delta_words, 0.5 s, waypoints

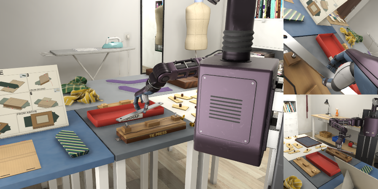R -1 388 1060, 0 100 1, -76 -1 65, 19, tips 12 23 104, 20 55 105, 5 54 105, -8 35 47, -18 36 43. Base. Camera 485, 0 29 96, 100 0 0

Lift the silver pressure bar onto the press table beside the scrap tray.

R left 82 up 3 tipaway 1 ccw 34 close 15t502522492i499489496m499489495r500500500l500500500 B500500500
